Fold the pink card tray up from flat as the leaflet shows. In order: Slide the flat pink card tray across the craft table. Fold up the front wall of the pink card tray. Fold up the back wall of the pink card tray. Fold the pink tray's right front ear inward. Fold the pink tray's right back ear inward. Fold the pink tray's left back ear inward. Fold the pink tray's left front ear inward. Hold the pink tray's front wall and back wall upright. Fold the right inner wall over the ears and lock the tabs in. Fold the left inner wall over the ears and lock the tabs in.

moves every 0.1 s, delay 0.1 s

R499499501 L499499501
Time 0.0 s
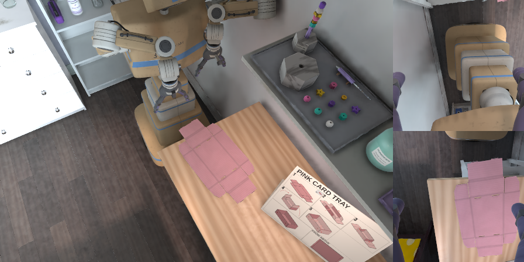C562 R478751420500600500590500544126t500426646i500574647e424675440 L521763481500600500410500456126t500575646i500426647e570688501

R499496501 L499496501
R499490501e503499493 L499490501e501497497
R499482501e504495489 L499483501e501489496
R499477501e505490491 L499477501e500481499
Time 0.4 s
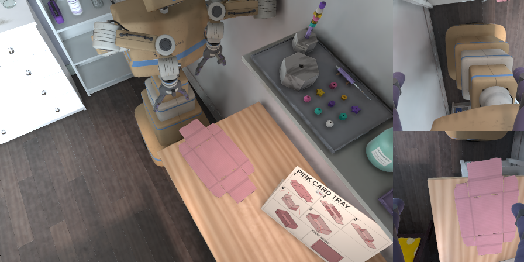C562 R478747420500600500590500544126t500426646i500574647e425674438 L521760480500600500410500456126t500575646i500426647e570686500

R499472502e506486496 L499472501e499476503
R499473502e505483499 L499473502e499477503
R499477502e504481501 L500476502e499479501
R499479501e503481501 L500478501e500480500
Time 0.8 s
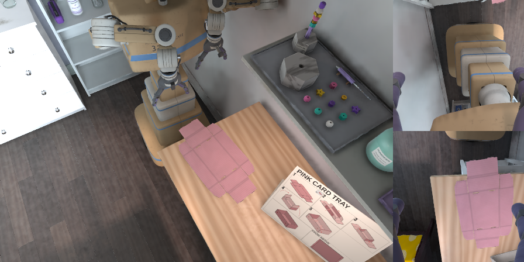C562 R478736421500600500590500544126t500426646i500574647e426666437 L521748481500600500410500456126t500575646i500426647e570676501

R499479501e502481501 L499479500e500480500
R499480501e502481500 L499480500e500480500
R499482501e502482499 L499482501e500482499
R499486501e501484497 L499485502e501485497
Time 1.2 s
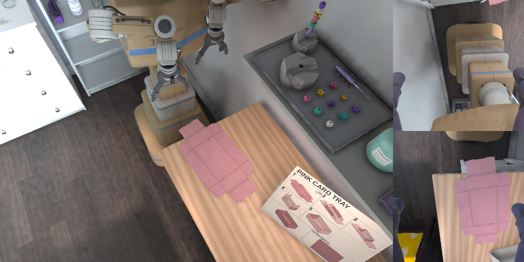C562 R478727420500600500590500544126t500426646i500574647e426658437 L521740480500600500410500456126t500575646i500426647e570667502

R499494501
hold
hold
hold
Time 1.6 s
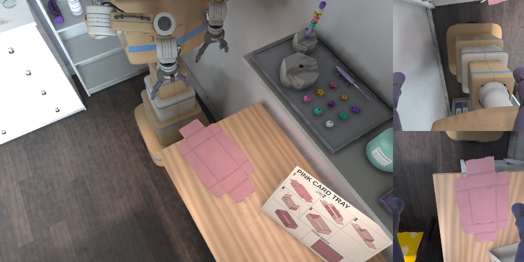C562 R478726420500600500590500544126t500426646i500574647e426656437 L521739481500600500410500456126t500575646i500426647e570665501

L499498501
hold
B500496503
B500489509
B499482516
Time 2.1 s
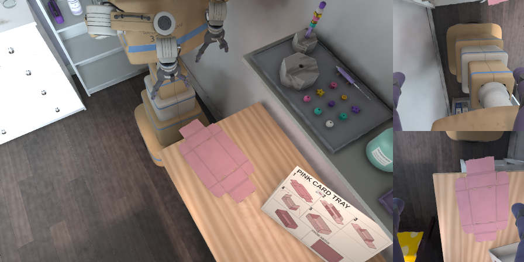C562 R478726420500600500590500544126t500426646i500574647e425656435 L521739481500600500410500456126t500575646i500426647e568665501

B499474523
B499467529
B500460535
B500453540
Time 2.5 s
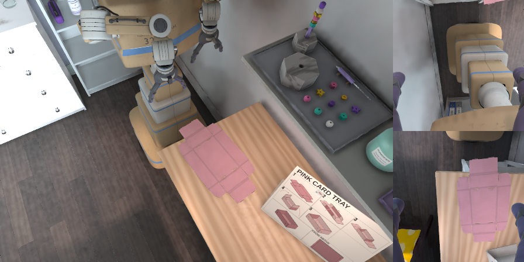C562 R474726416500600500586500551126t500426646i500574647e420656426 L512739480500600500414500449126t500575646i500426647e557665504

B500448545
B500443549
B500439552
B500435556
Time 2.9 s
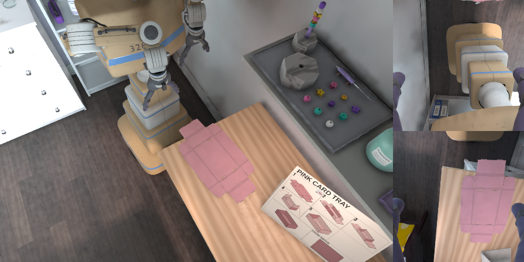C562 R468726408500600500578500562126t500426646i500574647e413656410 L497739476500600500422500438126t500575646i500426647e537665507

B500432559
B501430561
B501428562
B501428562
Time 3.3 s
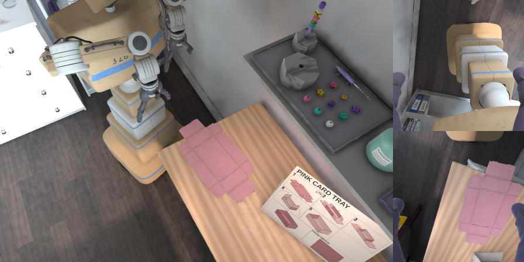C562 R462726396500600500566500576126t500426646i500574647e407656388 L478739469500600500434500425126t500575646i500426647e512665506

B501430560
B501432559
B500434557
B500437554
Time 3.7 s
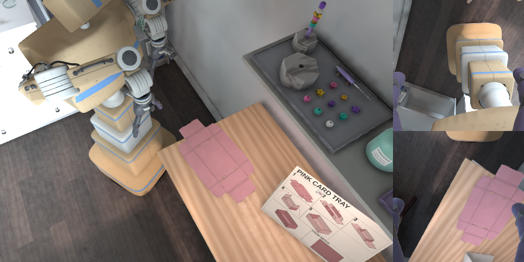C562 R458726381500600500549500587126t500426646i500574647e406656366 L459739456500600500451500413126t500575646i500426647e488665501

B500439552
B500444549
B500450544
B500456538
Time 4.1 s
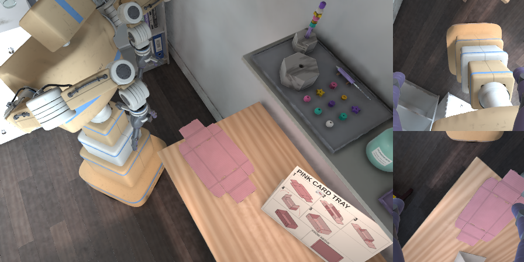C562 R456726372500600500537500593126t500426646i500574647e408656348 L448738446500600500463500407126t500575646i500426647e469665493

B500462532
B499469526
B499477520
B500485514
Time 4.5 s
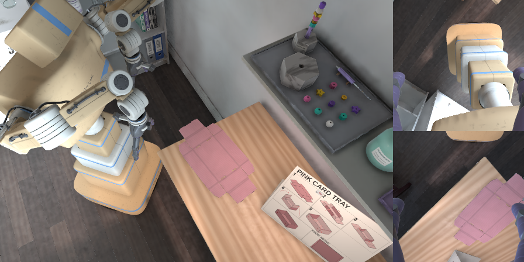C562 R457726365500600500528500596126t500426646i500574647e410656337 L442739438500600500472500404126t500575646i500426647e458665488

B500492507
B500496504
B502492507
B505484515
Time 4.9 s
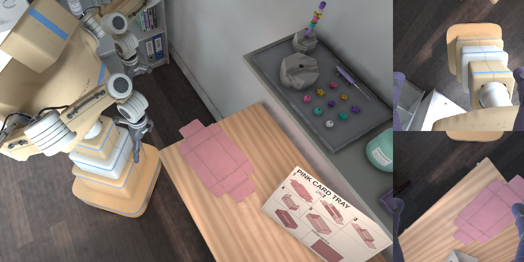C562 R457726364500600500526500597126t500426646i500574647e411656335 L440739437500600500474500403126t500575646i500426647e456665486

B507475523
B509468530
B511461537
B514454543
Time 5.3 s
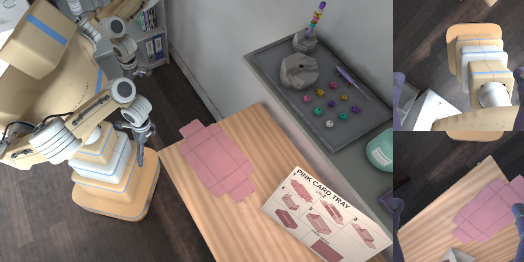C562 R461726358500600500518500598126t500426646i500574647e419656324 L439739429500600500482500402126t500575646i500426647e450665479

B516449549
B517444553
B518440556
B520437560
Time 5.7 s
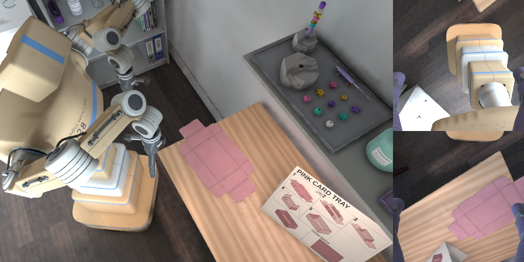C562 R471726349500600500503500600126t500426646i500574647e435656308 L438739416500600500497500400126t500575646i500426647e442665466

B521434562
B521432564
B521434563
B521435562
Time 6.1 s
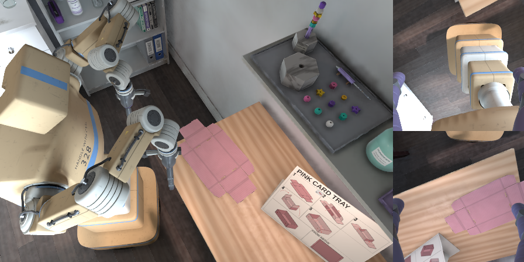C562 R485726338500600500484500599126t500426646i500574647e457656293 L440739398500600500516500401126t500575646i500426647e434665449

B520434562
B519438558
B518443553
B516447550
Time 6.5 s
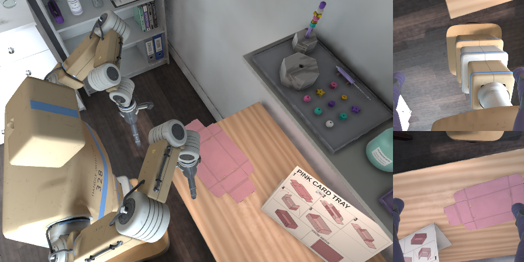C562 R500726331500600500467500594126t500426646i500574647e481656281 L445738382500600500533500406126t500575646i500426647e430665431

B514453545
B512460538
B510466532
B507474525
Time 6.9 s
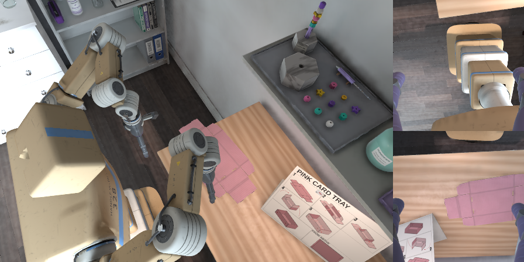C562 R512726329500600500455500589126t500426646i500574647e497656276 L451739371500600500545500411126t500575646i500426647e429665419

B505482517
B503490509
hold
hold
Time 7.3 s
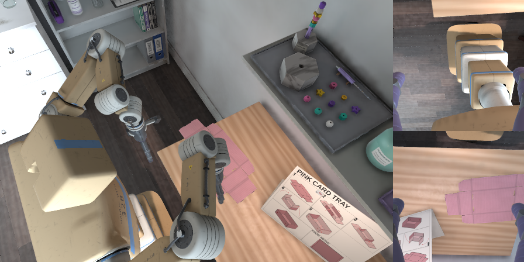C562 R516726328500600500451500587126t500426646i500574647e502655275 L453738368500600500549500413126t500575646i500426647e429665416

hold
hold
hold
Lt500501499i500499499
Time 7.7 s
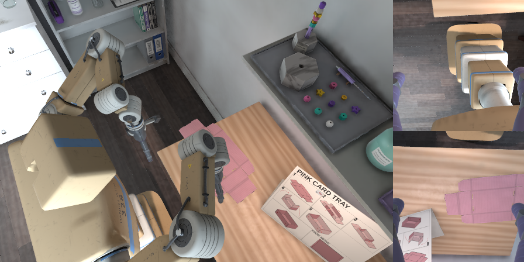C562 R515726328500600500451500587126t500426646i500574647e502656275 L453739368500600500549500413126t500575646i500426647e429665415

Lt500508496i500492496
Lt500517489i500482490
Lt500523483i500476485
Lt500518485i500479486
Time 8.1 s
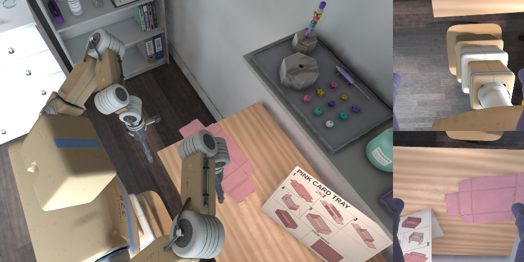C562 R515726328500600500451500587126t500426646i500574647e502656275 L453739368500600500549500413126t500587639i500414640e429665415

Lt500510491
hold
hold
Li500500499
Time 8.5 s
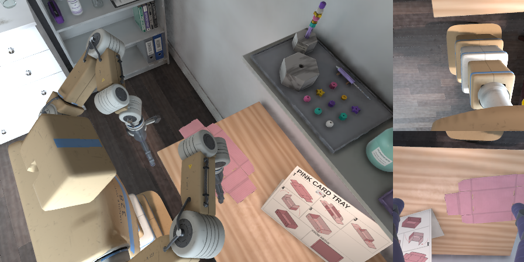C562 R515726328500600500451500587126t500426646i500574647e502656275 L453739368500600500549500413126t500601627i500398629e429665415

Rt500499499i500502499
Rt500492496i500508496
Rt500482489i500518490
Rt500477483i500524485
Rt500480484i500521485
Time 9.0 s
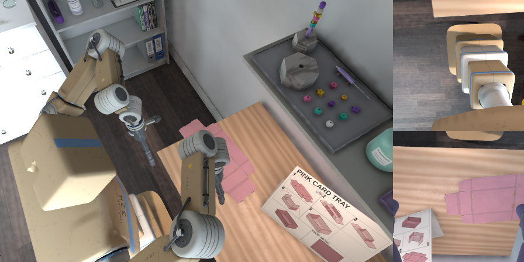C562 R515726328500600500451500587126t500408635i500590638e502656275 L453739368500600500549500413126t500601626i500399630e429665415

Rt500490491
Ri500506495
hold
Ri500501499
